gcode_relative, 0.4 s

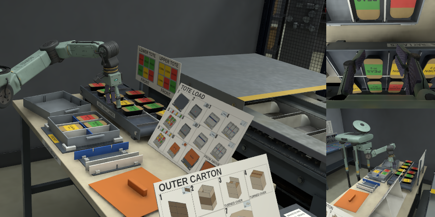R 704 -164 947, 17 0 -99, 0 100 0, 68. Base. Camera -78 -1677 1549, 54 77 -34, 84 -54 9

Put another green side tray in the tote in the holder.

G91 G1 X45.3 Y-18.5 Z6.1 A-0.2 B-4.0 C-0.6 S67.9
